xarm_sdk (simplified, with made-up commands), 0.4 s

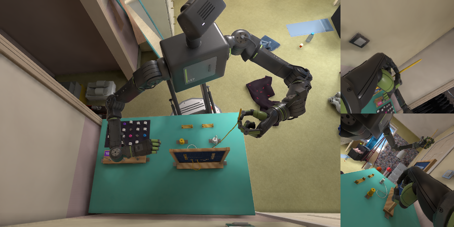R 308 -322 174, 6 64 -76, 5 76 64, 6, tips 17 32 106, 18 62 108, 6 43 74, -10 41 65, -21 39 59. L 441 -4 562, -50 -86 8, -87 49 -9, 0, tips 19 -38 107, 19 -52 108, 6 -45 63, -10 -43 56, -22 -42 51. Base. Camera 636 -207 1206, -42 0 -91, 30 94 -14
right.set_servo_cartesian([308.1, -321.8, 173.7, 139.9, 0.9, 175.7])
right.set_gripper_position(51)
right.move_thumb(17.3, 32.1, 106.2)
right.move_index(17.8, 62.4, 108.1)
right.move_middle(6.2, 43.3, 73.9)
right.move_ring(-10.1, 40.8, 65.4)
right.move_little(-21.3, 39.3, 59.2)
left.set_servo_cartesian([441.1, -3.8, 562.1, -49.0, -83.1, 109.3])
left.set_gripper_position(0)
left.move_thumb(18.5, -38.2, 106.6)
left.move_index(18.9, -52.4, 108.3)
left.move_middle(6.0, -45.2, 62.6)
left.move_ring(-9.9, -43.1, 55.6)
left.move_little(-22.2, -41.5, 50.7)
base.move(0.0, 0.0, 0.0)

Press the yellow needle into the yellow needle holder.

right.set_servo_cartesian([308.0, -321.8, 173.5, 139.9, 1.0, 175.6])
right.set_gripper_position(52)
right.move_thumb(17.8, 31.9, 106.4)
right.move_index(17.8, 62.1, 108.1)
right.move_middle(6.2, 43.6, 73.8)
right.move_ring(-10.1, 40.8, 65.2)
right.move_little(-21.7, 39.3, 58.6)
left.set_servo_cartesian([411.7, 6.1, 654.5, -38.1, -81.8, 102.2])
left.move_thumb(16.3, -47.7, 100.8)
left.move_index(21.9, -41.5, 100.3)
left.move_middle(6.0, -45.2, 63.1)
left.move_ring(-10.1, -42.8, 55.8)
left.move_little(-21.9, -41.5, 51.1)
